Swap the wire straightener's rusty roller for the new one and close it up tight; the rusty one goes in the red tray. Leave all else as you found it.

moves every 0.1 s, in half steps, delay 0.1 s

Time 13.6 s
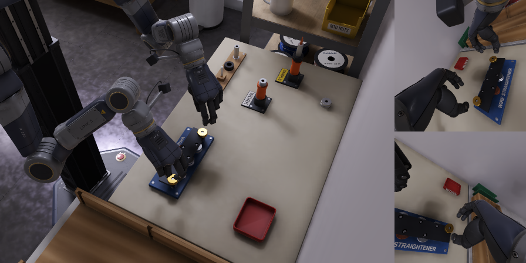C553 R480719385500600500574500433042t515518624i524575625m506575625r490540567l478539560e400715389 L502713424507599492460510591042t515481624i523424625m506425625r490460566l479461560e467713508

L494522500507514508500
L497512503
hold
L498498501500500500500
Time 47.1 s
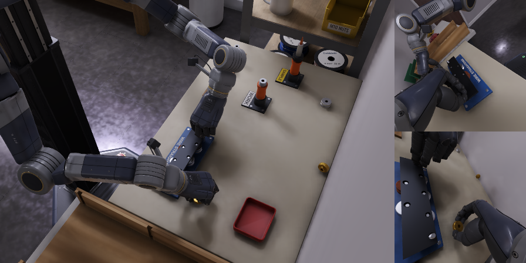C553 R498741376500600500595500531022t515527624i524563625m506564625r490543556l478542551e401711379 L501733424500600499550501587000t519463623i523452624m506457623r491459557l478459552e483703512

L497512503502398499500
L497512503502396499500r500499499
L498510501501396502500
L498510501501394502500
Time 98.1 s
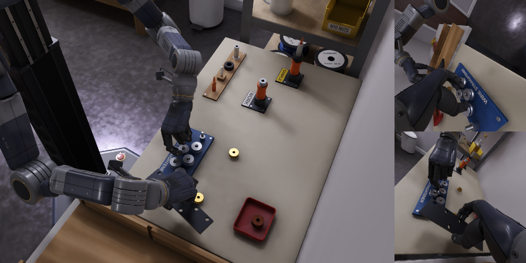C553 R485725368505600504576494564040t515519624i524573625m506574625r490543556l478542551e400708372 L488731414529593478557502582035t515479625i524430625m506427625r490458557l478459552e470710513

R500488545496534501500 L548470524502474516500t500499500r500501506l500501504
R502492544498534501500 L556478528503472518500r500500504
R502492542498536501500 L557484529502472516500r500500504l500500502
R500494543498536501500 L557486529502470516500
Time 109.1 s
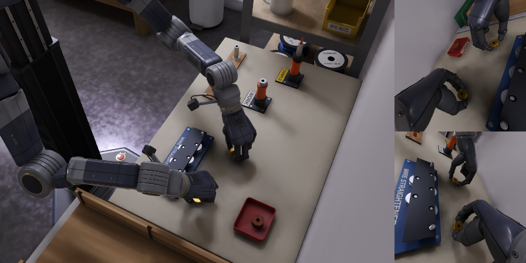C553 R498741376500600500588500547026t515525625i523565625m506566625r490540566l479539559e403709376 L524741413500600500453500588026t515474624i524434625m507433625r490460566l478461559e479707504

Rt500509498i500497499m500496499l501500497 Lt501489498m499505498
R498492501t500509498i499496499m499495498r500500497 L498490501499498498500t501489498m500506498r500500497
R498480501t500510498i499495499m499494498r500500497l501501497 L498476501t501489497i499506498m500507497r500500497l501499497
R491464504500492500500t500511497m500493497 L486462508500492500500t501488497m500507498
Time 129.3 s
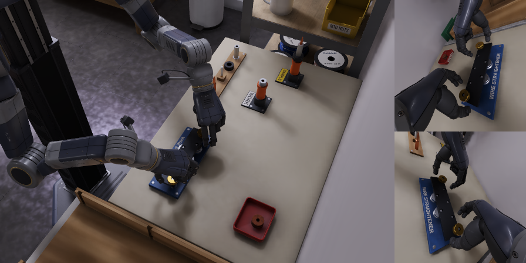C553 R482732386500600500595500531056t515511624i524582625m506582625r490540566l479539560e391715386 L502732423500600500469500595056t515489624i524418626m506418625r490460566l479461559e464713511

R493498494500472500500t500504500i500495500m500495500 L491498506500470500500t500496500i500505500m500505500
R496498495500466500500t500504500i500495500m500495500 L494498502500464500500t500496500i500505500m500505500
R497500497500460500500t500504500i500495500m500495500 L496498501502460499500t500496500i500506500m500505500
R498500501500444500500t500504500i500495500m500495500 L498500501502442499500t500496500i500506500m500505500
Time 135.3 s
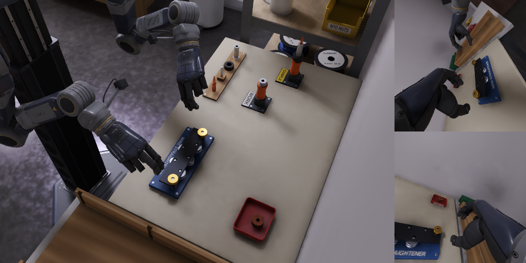C553 R468709382540591488566463435050t515514624i524579625m506579625r490540566l478539559e366716421 L497707436532590469514528595050t515486624i524420625m506421625r490459566l479461560e438719502

R482482498493492488500 L478498521494492500500e421494396
R482482498493492488500 L481494518493492498500
R487488501 L494490511
R496496501 L500496504497498499500
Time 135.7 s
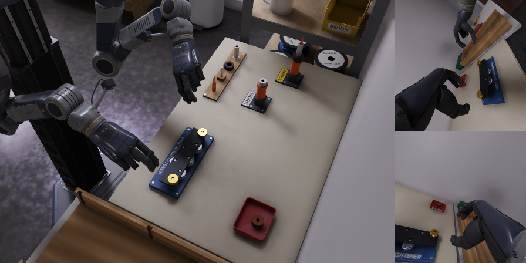C553 R465705381548587486566454440050t515514624i524579625m506579625r490540566l478539559e360713428 L494705439535587465510534594050t515486624i524420625m506421625r490459566l479461560e425717486

hold
L500500500500500500500
hold
hold
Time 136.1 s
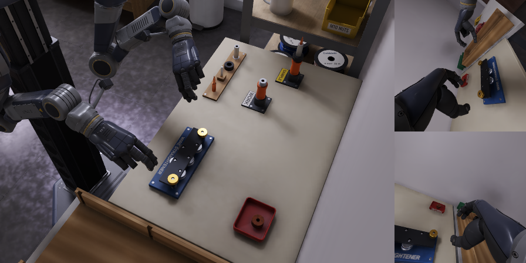C553 R465705381548587486566454440050t515514624i524579625m506579625r490540566l478539559e360713428 L495705439536587465510534594050t515486624i524420625m506421625r490459566l479461560e425717486

L496498501
hold
hold
hold
R498498501
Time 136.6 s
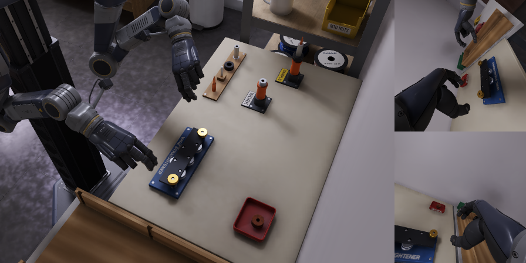C553 R465705381548587486566454440050t515514624i524579625m506579625r490540566l478539559e360713428 L494705439536587465510534594050t515486624i524420625m506421625r490459566l479461560e425717485

L498498501
hold
hold
hold
hold
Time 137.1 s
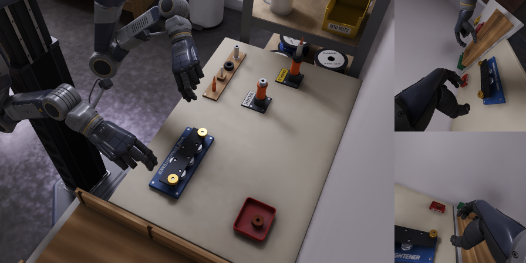C553 R465705381548587486566454440050t515514624i524579625m506579625r490540566l478539559e361713428 L494705439536587465510534594050t515486624i524420625m506421625r490459566l479461560e425717486

hold
hold
hold
hold
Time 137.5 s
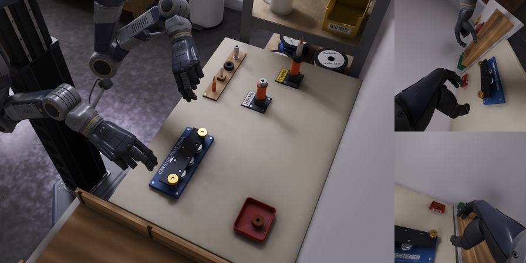C553 R465705381548587486566454440050t515514624i524579625m506579625r490540566l478539559e361713428 L494705439536587465510534594050t515486624i524420625m506421625r490459566l479461560e425717486

hold
hold
hold
hold
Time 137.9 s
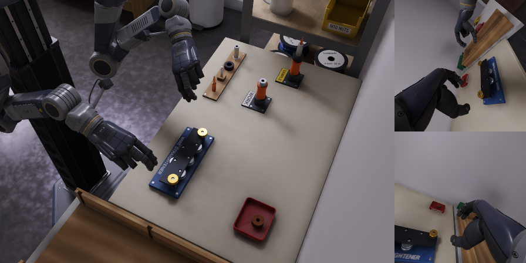C553 R465705381548587486566454440050t515514624i524579625m506579625r490540566l478539559e361713428 L494705439536587465510534594050t515486624i524420625m506421625r490459566l479461560e425717486

done
